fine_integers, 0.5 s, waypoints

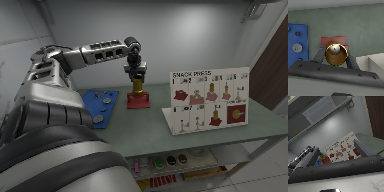R 407 -124 1218, 68 73 -7, 68 -67 -31, 110. L 424 515 947, 26 21 -94, 62 -78 -1, 58. Base. Head 50 36. Camera 97 67 1232, 52 62 -59, 76 -64 0
40731,-12388,121801,-18206,-4736,-14801,11000,42358,51477,94750,-28211,-9808,-4817,5778,0,0,0,8709,6271

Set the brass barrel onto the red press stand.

40695,-12429,121812,-18199,-4735,-14804,11000,42323,51438,94103,-28196,-9830,-4806,4980,-1,0,0,8684,6271
